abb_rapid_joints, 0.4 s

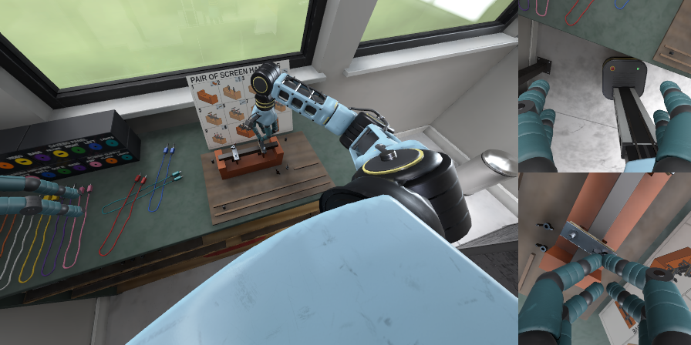R joints 37 52 -33 97 61 -102 11, 481 -336 136, 0 0 -100, 97 25 0, 0, tips 18 -9 130, 19 5 128, -19 10 130, -19 -9 130. L joints 134 58 -105 121 -59 98 -28, 360 199 379, 0 0 -100, 0 -100 0, 112, tips 19 66 131, 19 -66 131, -19 -66 131, -19 66 131. Torso joints 745. Base. Head -36 58. Camera 108 -40 631, 42 -31 -85, -59 -81 0
T_ROB_R: MoveAbsJ [37.0,52.3,-32.9,96.6,61.5,-102.1,10.9], vmax, fine, tool0;
T_ROB_R: g_MoveTo 0.0;
T_ROB_R: Set_thumb [18.2,-8.9,130.1];
T_ROB_R: Set_index [18.6,4.5,127.7];
T_ROB_R: Set_middle [-18.6,9.7,130.3];
T_ROB_R: Set_ring [-18.6,-9.0,130.1];
T_ROB_L: MoveAbsJ [133.8,57.7,-105.1,121.0,-58.9,97.5,-27.6], vmax, fine, tool0;
T_ROB_L: g_MoveTo 111.7;
T_ROB_L: Set_thumb [18.6,66.1,131.0];
T_ROB_L: Set_index [18.6,-66.1,131.1];
T_ROB_L: Set_middle [-18.6,-66.1,131.1];
T_ROB_L: Set_ring [-18.6,66.1,131.0];
Set_torso [745.4];
Set_base [0.0,0.0,0.0];
Set_head [-36.2,58.4];

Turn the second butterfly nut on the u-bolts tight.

T_ROB_R: MoveAbsJ [33.3,51.5,-29.0,98.7,59.5,-104.1,38.3], vmax, fine, tool0;
T_ROB_R: g_MoveTo 7.1;
T_ROB_R: Set_thumb [18.9,-11.1,131.1];
T_ROB_R: Set_index [18.6,11.5,130.7];
T_ROB_R: Set_middle [-18.6,11.7,131.3];
T_ROB_R: Set_ring [-18.6,-12.0,131.1];
T_ROB_L: MoveAbsJ [133.8,57.6,-105.1,120.9,-58.9,97.6,-27.7], vmax, fine, tool0;
